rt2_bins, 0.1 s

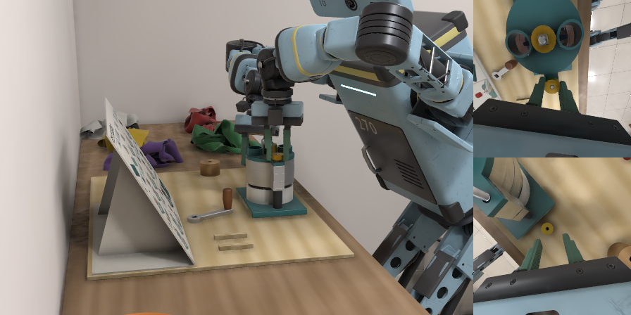R 396 -138 74, 21 27 -94, 78 -63 -1, 41. L 428 95 150, -1 1 -100, -86 51 1, 27. Base. Camera 1023 1486 536, -33 -91 -25, -94 34 -1

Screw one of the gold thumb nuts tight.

0 128 128 128 128 128 128 159 128 128 128 128 128 85 218 128 128 128
